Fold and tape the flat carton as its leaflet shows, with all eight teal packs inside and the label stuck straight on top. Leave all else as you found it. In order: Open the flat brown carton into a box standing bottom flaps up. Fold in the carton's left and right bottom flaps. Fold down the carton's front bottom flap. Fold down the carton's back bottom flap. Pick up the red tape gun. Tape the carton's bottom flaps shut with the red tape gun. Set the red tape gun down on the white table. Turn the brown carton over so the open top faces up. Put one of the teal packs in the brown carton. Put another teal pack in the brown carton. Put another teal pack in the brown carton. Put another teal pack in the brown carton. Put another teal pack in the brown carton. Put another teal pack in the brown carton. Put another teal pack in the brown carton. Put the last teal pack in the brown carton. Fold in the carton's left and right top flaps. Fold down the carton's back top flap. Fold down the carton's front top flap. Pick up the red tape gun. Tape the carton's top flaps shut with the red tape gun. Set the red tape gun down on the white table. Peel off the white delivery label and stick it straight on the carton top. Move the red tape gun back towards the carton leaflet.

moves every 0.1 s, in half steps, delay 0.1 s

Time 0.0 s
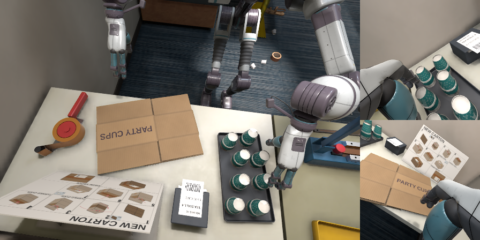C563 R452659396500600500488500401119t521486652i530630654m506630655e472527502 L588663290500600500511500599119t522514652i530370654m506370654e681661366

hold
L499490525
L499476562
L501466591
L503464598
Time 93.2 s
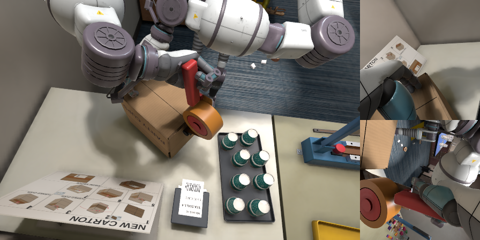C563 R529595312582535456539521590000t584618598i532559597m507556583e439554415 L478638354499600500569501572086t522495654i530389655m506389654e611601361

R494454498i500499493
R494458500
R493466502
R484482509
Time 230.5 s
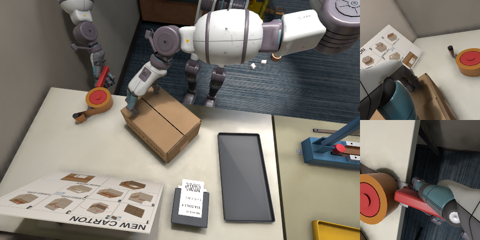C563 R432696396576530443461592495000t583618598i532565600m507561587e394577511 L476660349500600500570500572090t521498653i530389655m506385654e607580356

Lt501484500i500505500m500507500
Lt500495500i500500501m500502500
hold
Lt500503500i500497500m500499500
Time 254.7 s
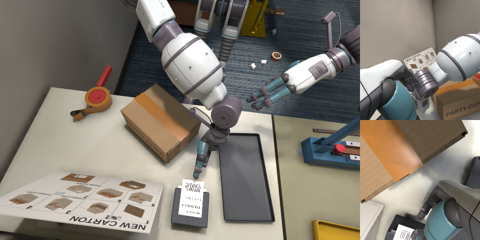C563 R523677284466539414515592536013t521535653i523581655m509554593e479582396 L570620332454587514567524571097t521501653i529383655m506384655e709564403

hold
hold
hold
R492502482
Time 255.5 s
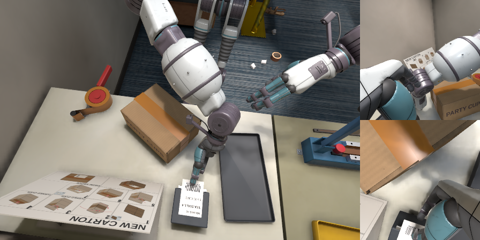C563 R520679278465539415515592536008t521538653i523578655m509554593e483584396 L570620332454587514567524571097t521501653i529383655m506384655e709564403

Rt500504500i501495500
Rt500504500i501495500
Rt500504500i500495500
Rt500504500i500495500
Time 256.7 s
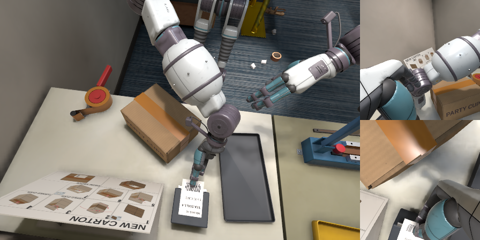C563 R520678277465539415515592536000t521545653i526561654m509554590e484584396 L570620332453587514567524571097t521501653i529383655m506384655e708564403

R500492515m500500496
R504478529i502488495m500500496
R504464540t502516495m500500496
R500452534
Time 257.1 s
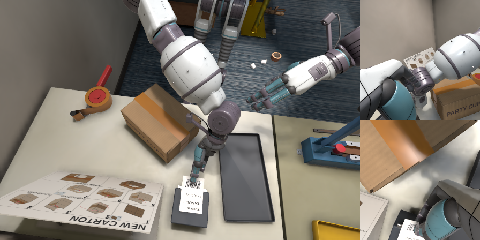C563 R520676281465539415515592536000t521549652i525564654m509554585e481582396 L570620331453587515567524571097t521501653i529383655m506384655e708564403

R491436522m500500496
R484422513
R476402508t503513495m500501497e458432507
R476400506
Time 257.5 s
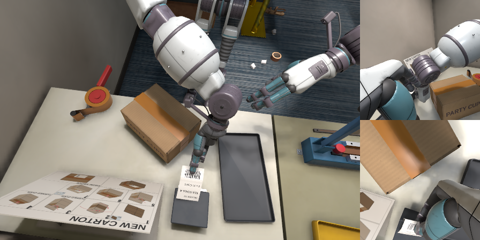C563 R518662285465539415515592536000t521550652i525565655m509554581e472573397 L570620332453587514567524571097t521501653i529383655m506384655e709564403

R483430504
Rt503514495m500501499
hold
hold
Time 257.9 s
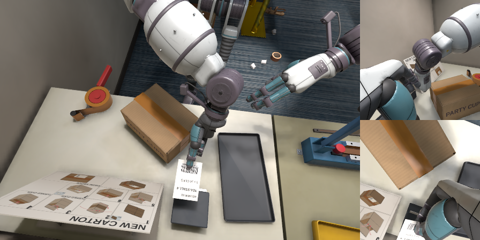C563 R516650287465539415515592536000t521550652i525565655m509555579e467564399 L570620332453587514567524571097t521501653i529383655m506384655e708564403

R501498498499500502500
R500498500
R489494528504490500500 L479504498
R471484574515472500500 L443516491
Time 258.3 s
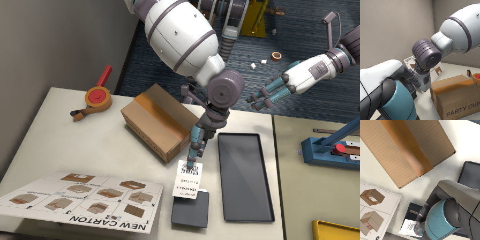C563 R516650286465539415514592536000t521550652i525565655m509556579e467564399 L570620331453587514567524571097t521501653i529383655m506384655e709564403

R453476608522460500500 L413526485500502500500e443500432
R444472620524454499500 L400528482e434502427
R446474621526452499500 L401526483e431502430
R451474620526452499500 L408528483e429508434
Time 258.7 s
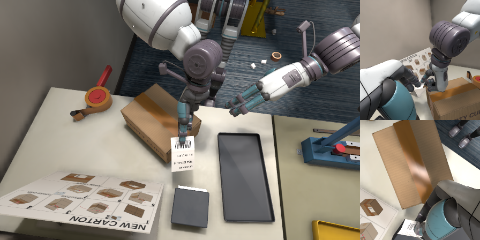C563 R508646308490552415502586552000t521550652i525565655m509556579e447556410 L553625328454587515567524570097t521501654i529383655m506384655e698565391

R454472617526454499500 L410524482e428510437
R453476619528454500500e416468583 L410528482e425514440
R451490614526454499500e427478581 L408528483e422518446
R448514604526454499500 L406526482e421520450
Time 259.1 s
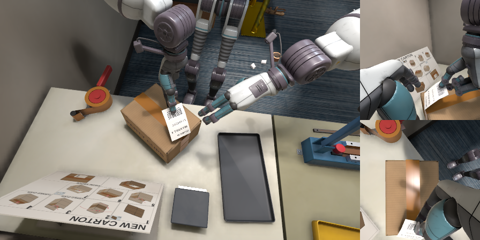C563 R500641333516566427482575564000t521550652i525565655m509556579e427549427 L534631325453587515567524570097t521501654i529383655m506384655e683567378

R454540585522462498500 L407528481
R465556557518472498500 L408530481
R475552531509484499500 L409526479
R485546518 L409526479
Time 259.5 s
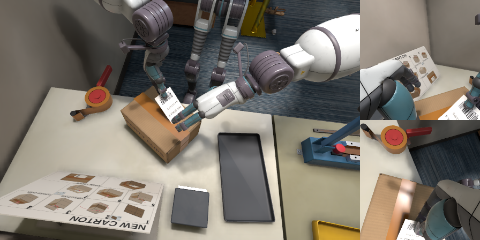C563 R492650350533575442467567567000t521550652i525565655m509556579e416551439 L514636321454587515567523570097t521501654i529383655m506384655e666572368

R491534512 L429520485e432518476
L464510494
R497500501 L493498497497500501500
hold
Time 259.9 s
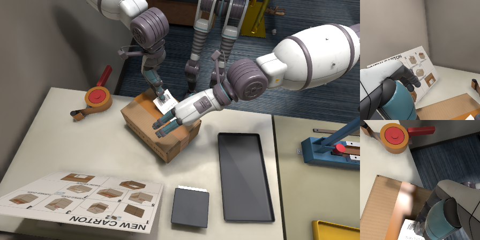C563 R490655351534575443467566567000t521550652i525565655m509556579e415555441 L502639319454587515567524570097t521501654i529383655m506384655e652575362

hold
hold
hold
hold
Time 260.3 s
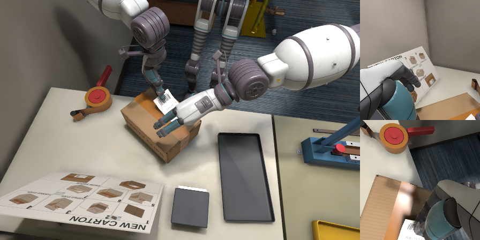C563 R490655351533575443467566567000t521550652i525565655m509556579e415555441 L503639319453587515567524570097t521501654i529383655m506384655e653575363

L497500501
R500498500t504514495 L498500499
hold
hold
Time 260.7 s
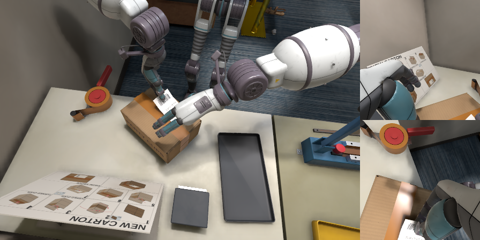C563 R490655351534575443467566567000t521550652i525565655m509556579e415555441 L502640319453587515567524570097t521501654i529383655m506384655e652576362

hold
R501508496511500511500 L477526525
R504516495522500521500 L455552549
R506522491527500525500e562484423 L448568555
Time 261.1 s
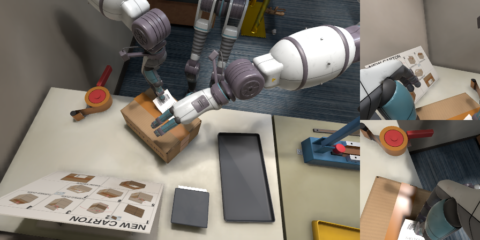C563 R490656351530579446464561570000t521550652i525565655m509556579e416554439 L499642322453587515568524570097t521501654i529383655m506384655e652577362

R506520491527500525500 L459558540
R502510494517500517500 L472546528
Rt502513495i503486494 L485536518
L492532510
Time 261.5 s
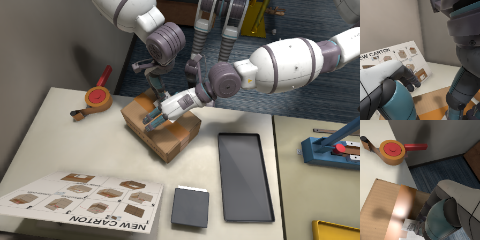C563 R490659351518589459456545578000t521550652i525565655m509556579e427551426 L491654330453587515567524570097t521501654i529383655m506384655e645591363

R501506498 L493526506
L496516500
hold
hold
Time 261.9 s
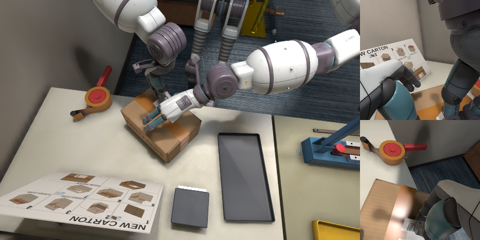C563 R490659351518589459456545578000t522550652i527565654m509556579e427552426 L491657330454587515568523570097t522501654i529383655m506384655e644593363

L497514501
Rt501509497i501489496
Rt500503499i500496499 Lt499500499
Rt500499500i500501500
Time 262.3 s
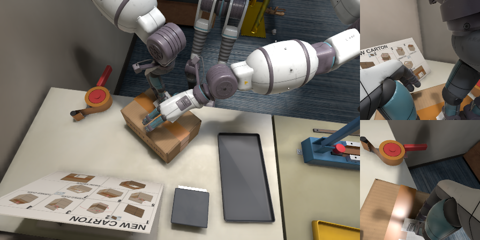C563 R490659351518589459456545578000t522550652i526565655m509556579e427552426 L491657331455588516568523570096t522500654i529383655m506384655e644593363

hold
Rt500499500i500501500 Lt498501500
Rt500499500i500501500
Rt500497500i500503500
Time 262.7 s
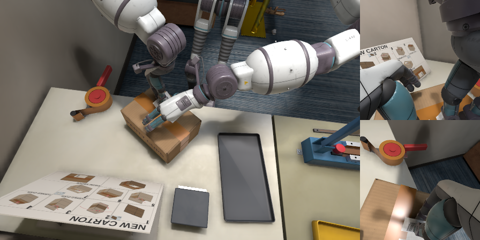C563 R490660351518589459456545578000t521549652i526567655m509556579e427552426 L491657331455588516568522570097t522501653i529383655m506384655e644593363

Rt500491501i499509500m500499504
Rt500488501i497514500m500500507
Rt500491501i497515500m500500507 Lt497500500
Rt500496500i496515500m500500507
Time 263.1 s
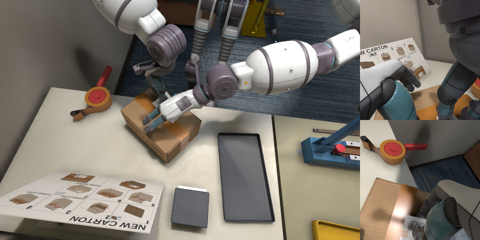C563 R490660350518589459456545578004t521539653i525573654m509555584e428552425 L491657330455588516568522570097t523501653i529383655m506384655e644593363

Rt500499500i496514501m500499506
Ri496514501m500499505
R498500506i496513502m500500503 Lt496500501
R499500502i496513502m500500502
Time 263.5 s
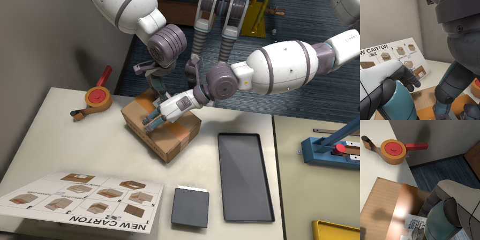C563 R491660350518589458456545577008t521537653i524577652m509554591e428552425 L491657330454588516568522570097t522501653i529383655m506384655e644593363

R502498501i496513503 Lt496500500
R502500501
R503500499i496511503 Lt496500499
R503502497
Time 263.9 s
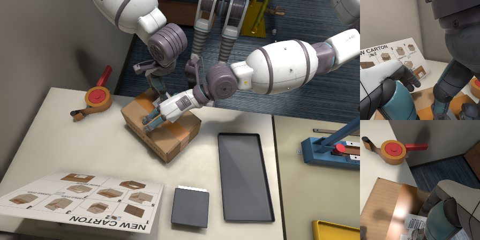C563 R491659350518589458456545578011t521537653i523581654m509554593e428552425 L491657331455588516568522570097t521501654i529383655m506384655e644593363

R504502495i497509502
R505504493i497507501
Ri498505501
R501506496i498503500
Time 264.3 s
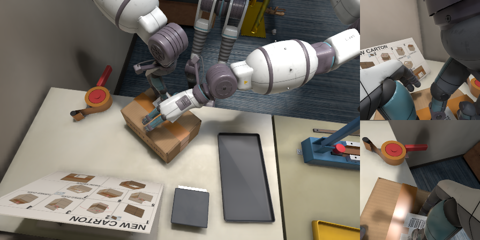C563 R491658349518589459456545578012t521537653i522585656m509554593e429551424 L491657331455588516568522570096t521500653i529383655m506384655e644593363

R497504501i498502500 Lt497501500
R494500504i498501500
R491496507i498500500
R489494506i499499500
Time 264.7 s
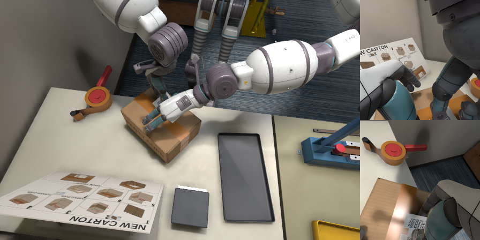C563 R491658350518589459456545578013t521537653i522585656m509554593e428551425 L491657331454588516568522570097t521500654i529383655m506384655e644593363

Ri500495499
Ri501495499
Ri501496499 Lt497501499
hold
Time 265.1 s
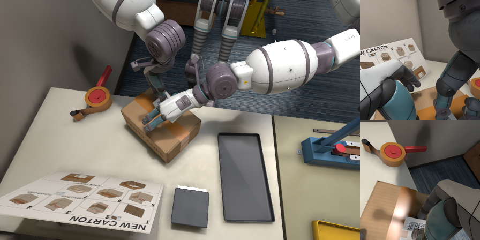C563 R490657351518589459456545578010t521537653i523581655m509554593e427551426 L491657331454588516568523570097t521501654i529383655m506384655e644593363

Ri500499500
R498502499
R494498504t500495500i499504500 L504500495e507498503
R487494512t500492500i499507500 L515478484
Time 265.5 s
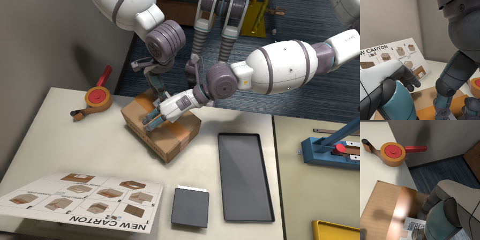C563 R490657351518589459456545578010t521537653i523580655m509554593e427551426 L491657331454588516568523570097t521501653i529383655m506384655e644593363

R477488519t500489500i499510500 L524474477t498501500
R476486523t500489500i499511500 L529498475499500502500t502500501
R465478534500508496500t500501500i500500499 L524526482
R449466549499520491500t501500500i500500499 L511532489t502499500
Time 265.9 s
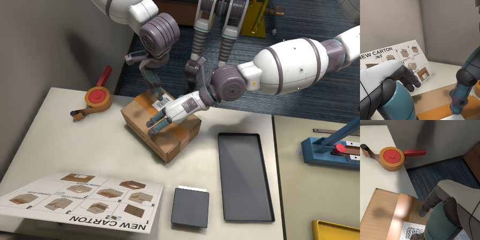C563 R485654355518589458456545578028t521525653i522591655m509554593e423549430 L496655326453587515567524570098t520502653i529383655m506384655e647589363

R432462553500538483500t500498500i499502500e434488592 L501526498
R432472547499552476500t500492500i499508500 Lt500499500
R437490535500562472500t500489500i499510500 L489504511
R439502525503564471500t500489500i500511500 L477480519
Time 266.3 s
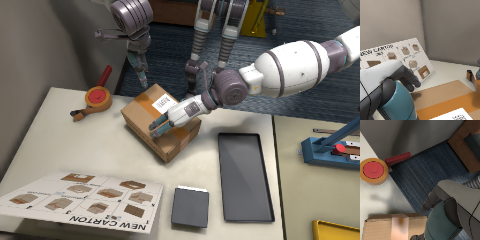C563 R473647364516586452487550585032t521522653i522595654m509554593e411547448 L497657325454587516568523570097t521501653i529383655m506384655e647588363

R438508515505564472500t500488500i500511500 L461468534
R440514511505564472500t500488500i500511500e467524569 L446474550e472526500
R443524510506564474500t500488500i500511500 L443500557e461538500
R444528506506564474500t500489500i500511500 L450518551e463544503
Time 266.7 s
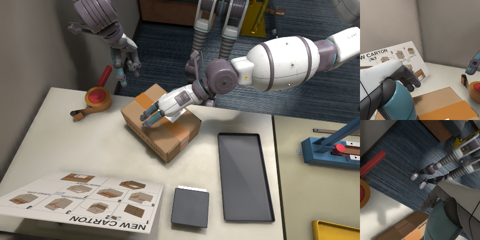C563 R460649368509585448537545581054t521507653i521609655m509554593e402553464 L488652334454587515568524570097t521501653i529383655m506384655e644592363

R443530503506566474500t500492500 L466528532
R444532502506566474500 L484532513
R444528502506564474500 L497526501
R445528502506564474500 L502518501
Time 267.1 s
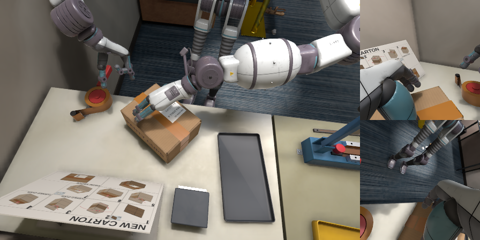C563 R448655368500586450577532555068t521498653i521618655m509554593e398559475 L482657339453587515567524570097t522501653i529383655m506384655e638599364

R443532503508564475500 L506488502
R442532501508564475500e489518545 L513436501e522462494
R440530500506564474500e491514544 L537398497e547436495
R442526501505564476500 L575396499e580426505
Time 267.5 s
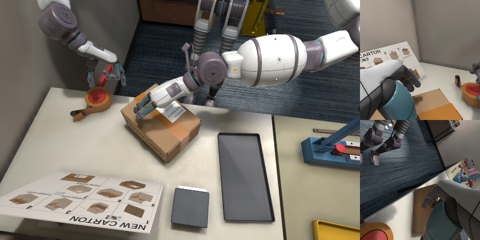C563 R435661369494590457598513514068t521497653i521618655m509554593e395564485 L484649339453587515567524570096t522500653i529383655m506384655e640596363

R438536506506560479500 L608424504e602436519
R425540505505552487500 L620436502e613440529
R430536503503536493500 L622440501e614438538
R461522500501518498500 L620442500e613438546
